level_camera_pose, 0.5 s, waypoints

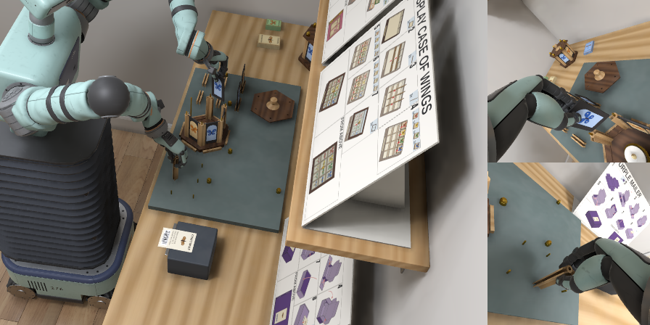R -84 1282 1087, 0 100 1, 87 1 -49, 6, tips 13 31 105, 20 51 105, 6 48 105. L 25 1159 1321, 5 100 0, -64 3 -77, 0, tips 13 -32 104, 20 -45 105, 6 -45 105. Base. Camera 2199, 7 76 65, 100 -9 0
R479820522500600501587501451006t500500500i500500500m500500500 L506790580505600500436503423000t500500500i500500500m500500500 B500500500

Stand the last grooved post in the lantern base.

R479820522500600501587501451000t500503499i500498500m500498499 L506795581507600500436504423000t500497499i499501499m500501499
